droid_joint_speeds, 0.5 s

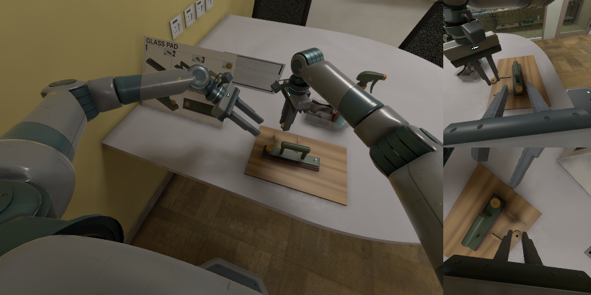R joints 70 4 -68 59 -118 96 -71, 726 2 86, 1 0 -100, 86 51 1, 27. L joints 63 47 -75 98 -66 47 -56, 619 91 145, 6 -82 -57, -100 -7 0, 50. Torso joints 695. Base. Head 22 53. Camera 126 30 661, 56 22 -80, 37 -93 0

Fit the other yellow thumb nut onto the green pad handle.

[0.05, 0.38, -0.07, 0.59, 0.24, 0.11, -1.21, 1.00, 0.04, -0.29, -0.15, -0.08, -0.20, -0.19, 0.21, 0.61, 0.000, 0.000, 0.000, 0.000, 0.00, 0.00]
